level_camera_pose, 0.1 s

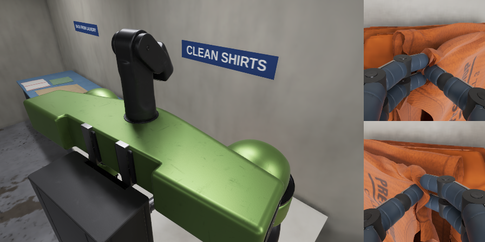R 290 888 739, 29 84 47, -44 55 -71, 0, tips 0 -10 147, 12 4 147, -12 4 146. L 108 887 868, 33 84 44, 50 -55 67, 0, tips 0 8 146, 12 -4 147, -12 -4 147. Base. Camera 1017, 0 50 87, 100 1 0
R572722435529584547456555429000t500500500i500500500m500500500 L527722467533584544550445567000t500500500i500500500m500500500 B500500500

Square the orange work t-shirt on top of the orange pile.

R572722435529583547456555429000t500531481i500478488m500479489 L527722467534583544550444566000t500473483i500521489m500523487
